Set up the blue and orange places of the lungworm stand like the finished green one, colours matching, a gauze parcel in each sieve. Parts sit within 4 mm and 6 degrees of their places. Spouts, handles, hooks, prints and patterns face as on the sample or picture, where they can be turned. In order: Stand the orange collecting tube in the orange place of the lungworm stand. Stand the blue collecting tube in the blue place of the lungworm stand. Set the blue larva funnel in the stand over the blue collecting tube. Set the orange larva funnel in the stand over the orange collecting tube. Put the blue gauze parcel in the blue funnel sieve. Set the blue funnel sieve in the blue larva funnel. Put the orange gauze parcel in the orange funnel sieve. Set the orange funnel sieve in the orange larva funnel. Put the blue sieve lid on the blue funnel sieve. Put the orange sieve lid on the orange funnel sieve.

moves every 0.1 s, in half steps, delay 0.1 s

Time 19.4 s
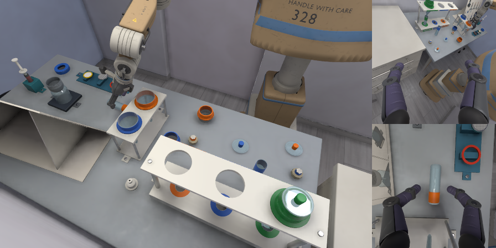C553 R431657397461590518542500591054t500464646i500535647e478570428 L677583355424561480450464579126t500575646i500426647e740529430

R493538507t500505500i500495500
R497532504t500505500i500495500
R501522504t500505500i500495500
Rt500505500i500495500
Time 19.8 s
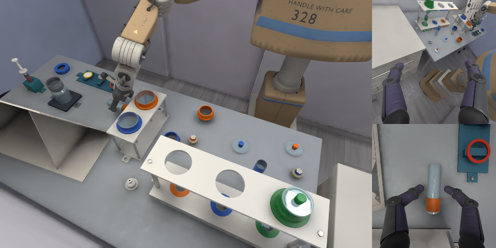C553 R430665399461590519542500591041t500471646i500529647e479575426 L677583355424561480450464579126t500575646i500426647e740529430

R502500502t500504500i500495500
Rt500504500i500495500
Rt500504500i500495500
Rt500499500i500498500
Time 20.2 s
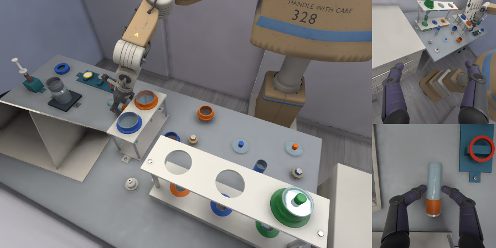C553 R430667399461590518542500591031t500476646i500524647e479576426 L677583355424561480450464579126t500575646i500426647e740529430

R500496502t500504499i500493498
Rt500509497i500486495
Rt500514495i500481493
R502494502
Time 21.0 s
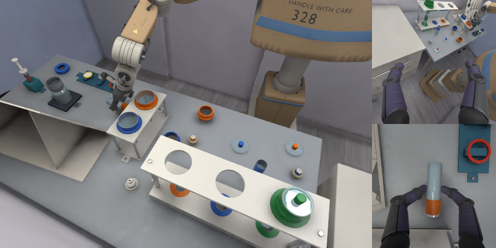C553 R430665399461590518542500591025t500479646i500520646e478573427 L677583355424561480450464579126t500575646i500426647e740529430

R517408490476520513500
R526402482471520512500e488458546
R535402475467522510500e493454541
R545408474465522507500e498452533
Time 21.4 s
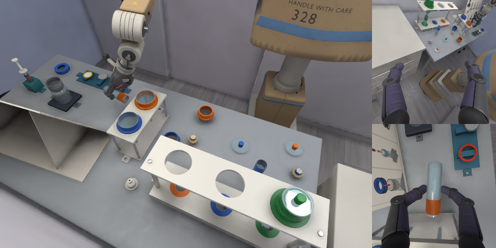C553 R432648396455589510552517584025t500479646i500520646e474564438 L677583355424561480450464579126t500575646i500426647e740529430

R557420472462522503500e502454528
R564430469460522501500e505454522
R570442464460522499500e506462511
R576454462459522495500e506472501
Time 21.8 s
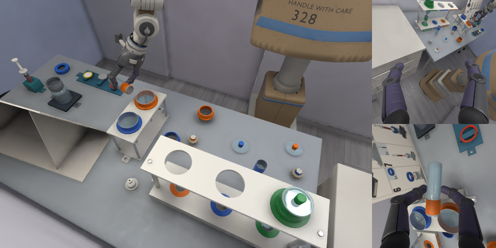C553 R443629389451587492563542566025t500479646i500520646e474554445 L677583355424561480450464579126t500575646i500426647e740529430

R579470457459522493500e507482489
R580482453457520494500e508486481
R578496449457520492500
R576506448458520487500
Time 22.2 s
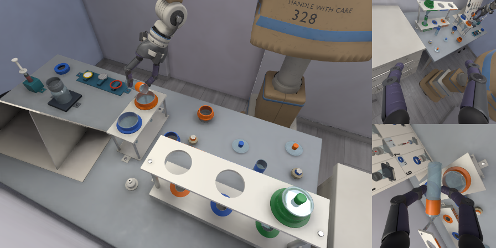C553 R461620378449581470573559534025t500479646i500520646e476550444 L677583355424561480450464579126t500575646i500426647e740529430

R573516446458520485500
R571524442456518486500
R566532439458518485500
R562536435457516483500e528518426
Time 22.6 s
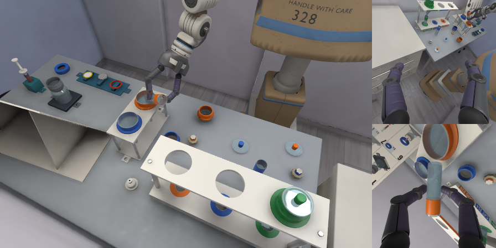C553 R475622366450574455581559507025t500479646i500520646e479549432 L677583355424561480450464579126t500575646i500426647e740529430

R555540432459514481500
R549544431459514481500
R543548430459514479500
R539550426461512477500
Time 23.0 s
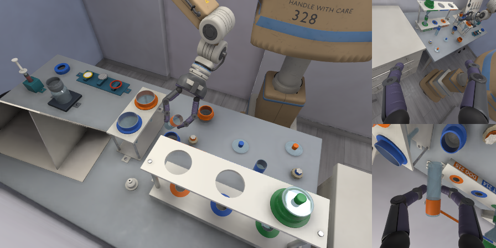C553 R490632349452562438587544478025t500479646i500520646e486556415 L677583355424561480450464579126t500575646i500426647e740529430

R528548424463510477500
R518546423463508477500e505556489
R504538427464506475500e505546493
R493526432471502476500e509536493
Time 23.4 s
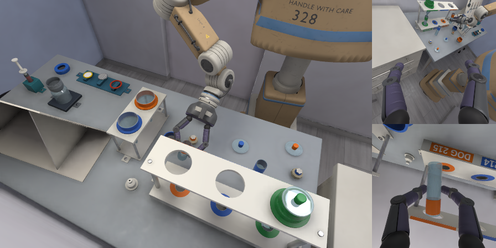C553 R497644331456551426590519460025t500479646i500520646e489570409 L678583355424561480450464579126t500575646i500426647e740529430

R484514444480498485500e507532495
R480506454489496491500e504530499
R482500468493498495500e502522502
R485498482e502514500
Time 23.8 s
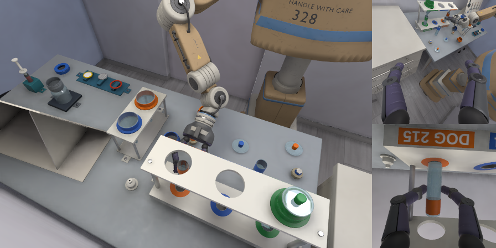C553 R496649317461544419590501457025t500479646i500520646e491577408 L677583355424561480450464579126t500575646i500426647e740529430

hold
hold
R496496501
hold
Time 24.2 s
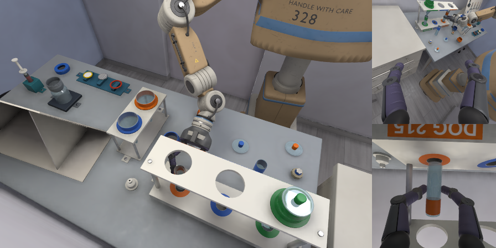C553 R494649315462543418590499457025t500479646i500520646e491579408 L677583355424561480450464579126t500575646i500426647e740529431

hold
hold
R499496504
hold
hold
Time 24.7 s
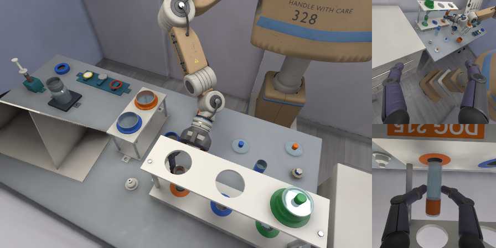C553 R494649314462543418591500458025t500479646i500520646e491579408 L677583355424561480450464579126t500575646i500426647e740529430

hold
hold
hold
R498498502
hold
R498498502
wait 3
R500500502
R500504502e502514500
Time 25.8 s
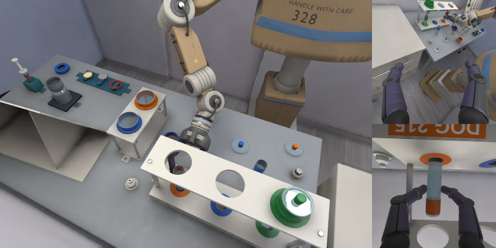C553 R493649314462543418591500457025t500479646i500520646e491579408 L677583355424561480450464579126t500575646i500426647e740529430

R500508502t500513495e501518504
R498508502e502516502
R498508502e504512499
R501510504
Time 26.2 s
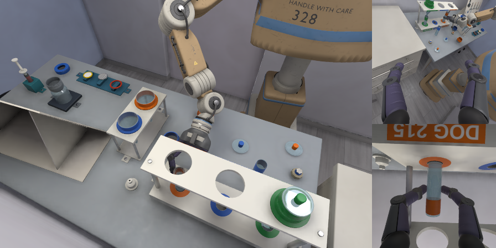C553 R494650314462543418590500457025t500479646i500520646e491582409 L677583355424561480450464579126t500575646i500426647e740529430

R501508504
R500508502
R500508502
R498508502
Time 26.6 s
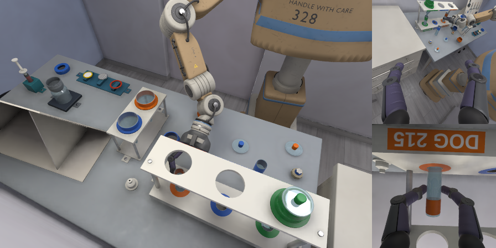C553 R494653314462543418591500457025t500479646i500520646e492584408 L677583355424561480450464579126t500575646i500426647e740529430

R499508504
R501508504
R500506502
hold
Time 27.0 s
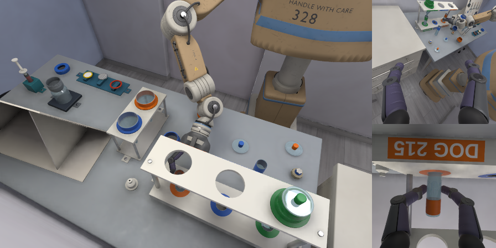C553 R494656314462543418591500458025t500479646i500521646e493585408 L677583355424561480450464579126t500575646i500426647e740529430

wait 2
Rt500507497i500490497
Rt500501500i500499500
Rt500498500i500502500
Rt500496500i500504500
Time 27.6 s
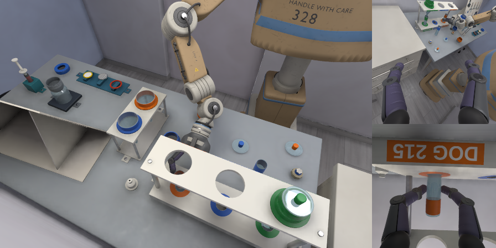C553 R494656314462543418591500458027t500478646i500521646e493586408 L677583355424561480450464579126t500575646i500426647e740529430

Rt500491500i500509500
Rt500487500i500513500
Rt500490500
Rt500495500
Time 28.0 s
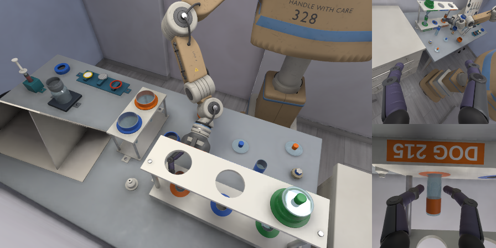C553 R494656314462543418591500457045t500469646i500530646e493585408 L677583355424561480450464579126t500575646i500426647e740529430

hold
hold
R501498510
R509496525
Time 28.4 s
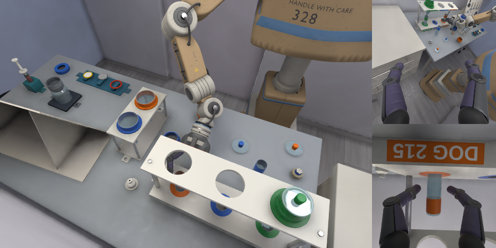C553 R494656314462543418591500457055t500464646i500536646e493585408 L677583355424561480450464579126t500575646i500426647e740529430

R519490538502498500500e482500519
R526482547504496499500e474494530
R539474547509494495500e473484528
R558462541515490492500
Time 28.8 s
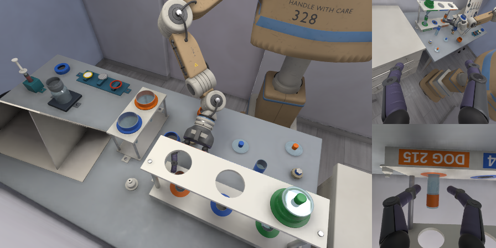C553 R498655321463545419591500459056t500464646i500536646e489585412 L677583355424561480450464579126t500575646i500426647e740529430

R575456536519486493500
R584462537518480496500
R588472541514474496500
R590482540510470497500
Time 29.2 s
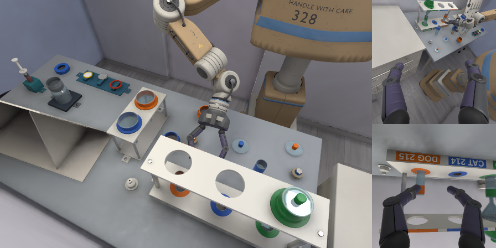C553 R511648329472555421594500467056t500464646i500536646e485582416 L677583355424561480450464579126t500575646i500426647e740529430

R590490538506468499500
R588498537502468500500e503498494
R583504531498468498500e504504497
R575508520496470499500e504514497
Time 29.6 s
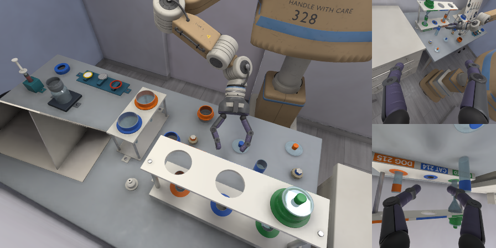C553 R534645338493560420600501492056t500464646i500536646e486581415 L677583355424561480450464579126t500575646i500426647e740529430

R560512508494474499500e507518495
R544512496494480499500
R527512488496486501500
R513512488498490500500
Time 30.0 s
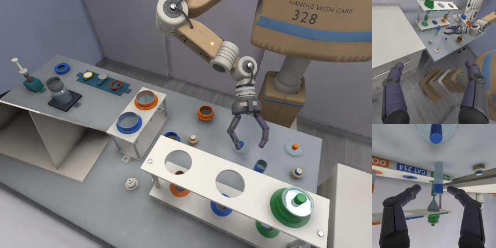C553 R548648340509557418599500511056t500464646i500536646e488584414 L677583355424561480450464579126t500575646i500426647e740529430

R505506491
hold
hold
hold
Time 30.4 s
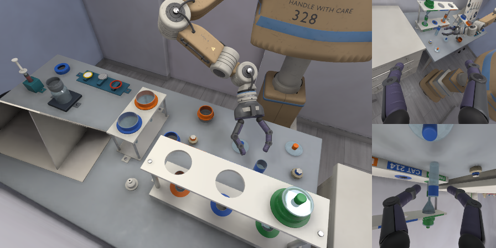C553 R550650337512557418599501515056t500464646i500536646e489586412 L678583355424561480450464579126t500575646i500426647e740529430

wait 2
R499512490t500505500i500495500
R501526478
R506530467t500505500
R507530463t500505500i500495500
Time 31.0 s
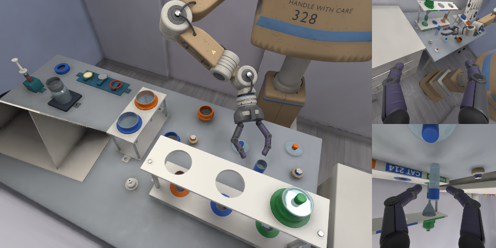C553 R550653335512557418599500515049t500467646i500533646e490587411 L677583355424561480450464579126t500575646i500426647e740529430

R505524465t500505500i500495500
R504514469t500505500i500495500
R503506479t500505500i500495500
R500500488t500505500i500496500
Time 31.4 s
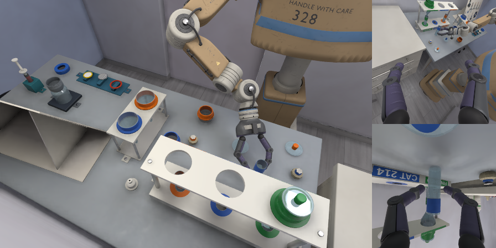C553 R552658326512557418599500515038t500473646i500527646e496591407 L678583355424561480450464579126t500575646i500426647e740529430

R499498494t500505500i500496500e505494493
Rt500504500i500496500
Rt500505500i500496500
Rt500504499i500494498
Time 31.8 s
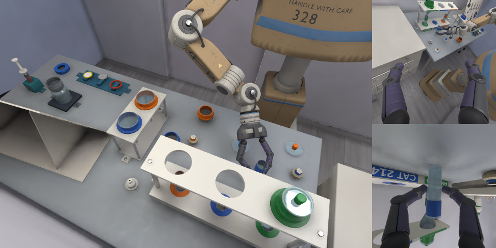C553 R552659324513556418599500516029t500478646i500524646e497590405 L678583355424561480450464579126t500575646i500426647e740529430

Rt500508497i500486496
Rt500512495i500480493
R498494502
R498482502t500513495i500480493
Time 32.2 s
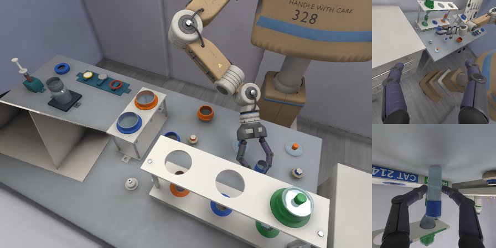C553 R552659324512557418599500515025t500480646i500522646e497590405 L678583355424561480450464579126t500575646i500426647e740529430

R494470501500504500500
R483458496500512500500
R468452490500518500500
R447456479500522500500
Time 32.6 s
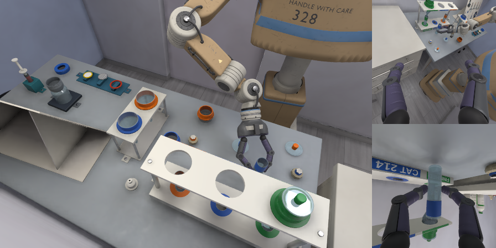C553 R551655324510557418599500513025t500480646i500522646e496588405 L678583355424561480450464579126t500575646i500426647e740529430

R425462468500524500500e492478501
R420478460500524500500e497482496
R421492454500522500500
R437504452500520500500
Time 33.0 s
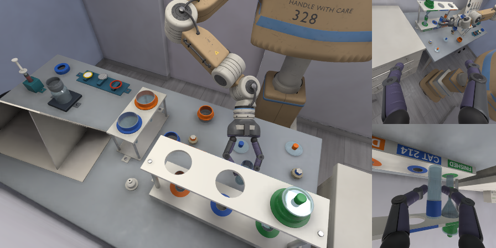C553 R536646316495557418600500494025t500480646i500522646e494584406 L677583355424561480450464579126t500575646i500426647e740529430

R451514452500520500500
R470512456500514500500
R485508464
R495502474
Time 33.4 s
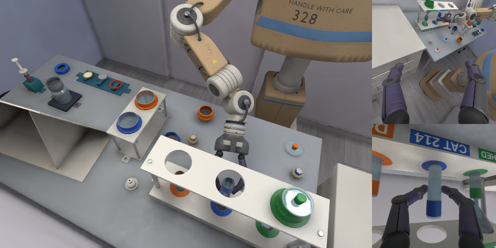C553 R525648306485557419598500481025t500480646i500522646e499586402 L677583355424561480450464579126t500575646i500426647e740529430

R498500486
R497498494
hold
hold
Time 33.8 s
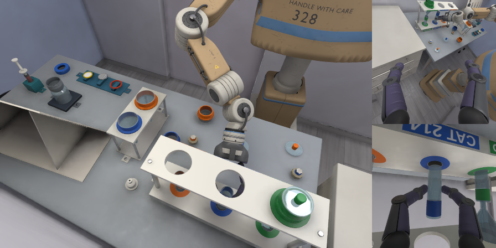C553 R524650301484557419598500480025t500480646i500522646e502587400 L678583355424561480450464579126t500575646i500426647e740529431

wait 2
R499500504
R499504504
R499506504
R499508504
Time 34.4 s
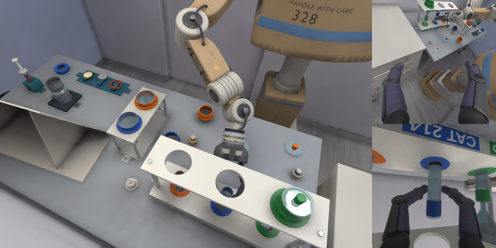C553 R524650301484557419598500480025t500480646i500522646e502587400 L678583355424561480450464579126t500575646i500426647e740529430

R499508504
R499508504
R499510504
R499510504
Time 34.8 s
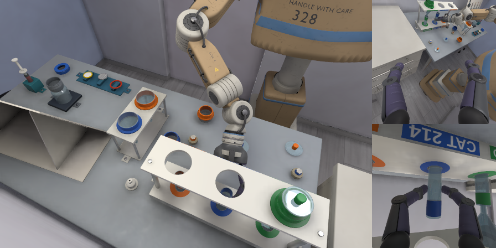C553 R524652301484557419598500480025t500480646i500522646e502588400 L678583355424561480450464579126t500575646i500426647e740529430

R498508502
R498508502
R498508502
R499508504
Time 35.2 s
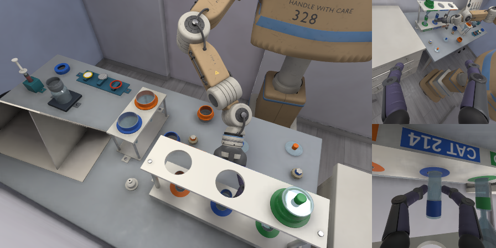C553 R524655301484557419598500480025t500480646i500522646e503590400 L678583355424561480450464579126t500575646i500426647e740529430

R499508504
hold
hold
hold
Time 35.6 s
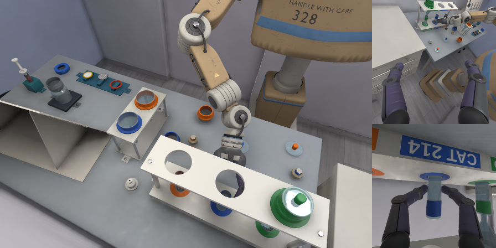C553 R524657301484557419598500480025t500480646i500522646e504591400 L678583355424561480450464579126t500575646i500426647e740529430

Rt500507498i500489497
R498498502t500501500i500499500
Rt500498500i500502500
Rt500496500i500504500
Rt500490500i500508500
Rt500478500i500520500
Rt500473500i500525500
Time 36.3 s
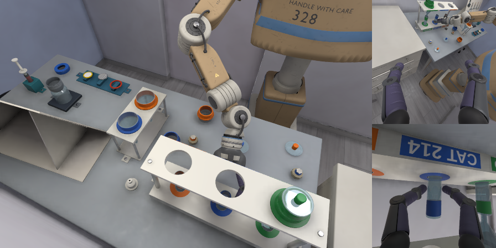C553 R524657301484557419598500480035t500475646i500526647e504591400 L678583355424561480450464579126t500575646i500426647e740529430

hold
hold
hold
hold
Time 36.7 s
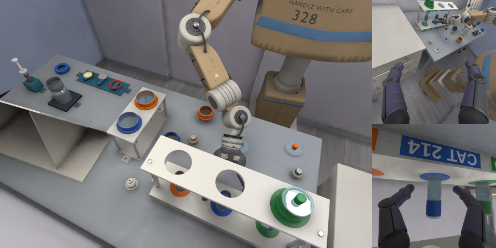C553 R524657301484557419598500480083t500449646i500549647e504591400 L678583355424561480450464579126t500575646i500426647e740529430

hold
R501496510
R503494526e489492506
R504490546
R503488564502502500500
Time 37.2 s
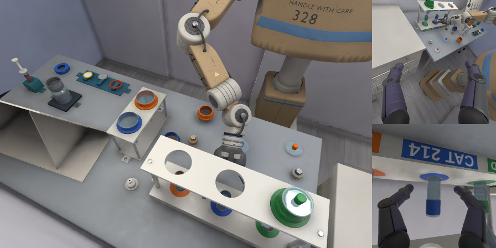C553 R524657303484557419598500480087t500448646i500551647e502590401 L678583355424561480450464579126t500575646i500426647e740529430

R492480576504504499500
R472470580506502499500
R454462579508502497500
R440456579510504497500e443462560
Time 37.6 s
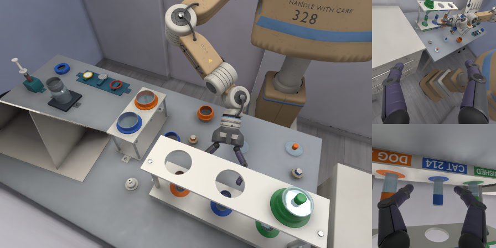C553 R522653319483559421598500479087t500448646i500551647e492587409 L678583355423561480450464579126t500575646i500426647e740529430

R431454574510504499500e450456561
R430452568510504499500
R428450566512506496500
R426450564512510496500
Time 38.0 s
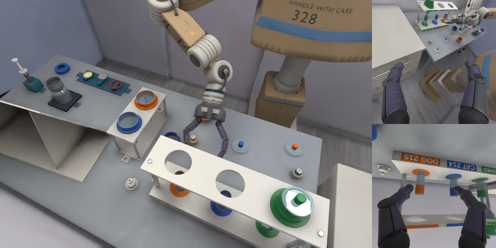C553 R509643335482564426597500476087t500448646i500551647e480579424 L677583355423561480450464579126t500575646i500426647e740529430

R426450562510512497500
R423450561510514499500
R421450561510516499500
R419454559512520496500
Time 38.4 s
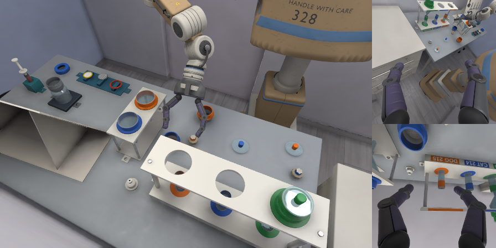C553 R493633348478570432595500469087t500448646i500551647e474571438 L677583355424561480450464579126t500575646i500426647e740529430

R416460554511522494500
R414466548510524497500
R413476542508524497500
R419492531508522497500
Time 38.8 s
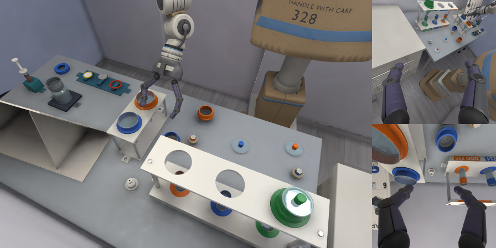C553 R477626359471575440590500456087t500448646i500551647e472568449 L677583355424561480450464579126t500575646i500426647e740529430

R430504517506520497500e498494500
R446516503506516497500e500498488
R465520493504510497500e504500485
R481518492
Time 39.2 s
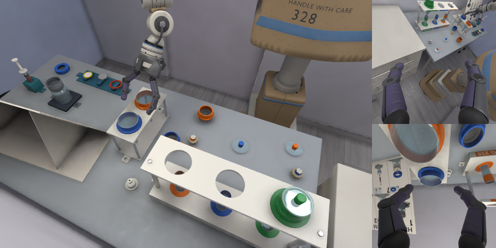C553 R459626364465579450582500442087t500448646i500551647e472567451 L677583355424561480450464579126t500575646i500426647e740529430

R493506495
R500502500
hold
hold
